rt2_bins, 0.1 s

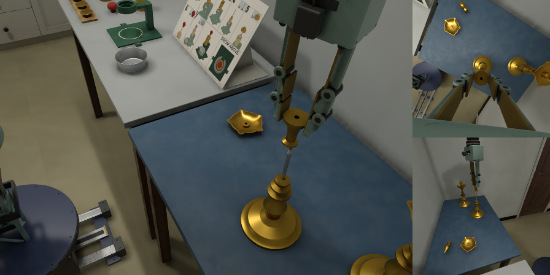R 641 685 341, -1 -1 -100, 93 38 -1, 46. Camera 970 332 730, -63 34 -70, 46 89 2

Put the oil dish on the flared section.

0 129 128 128 128 128 128 203
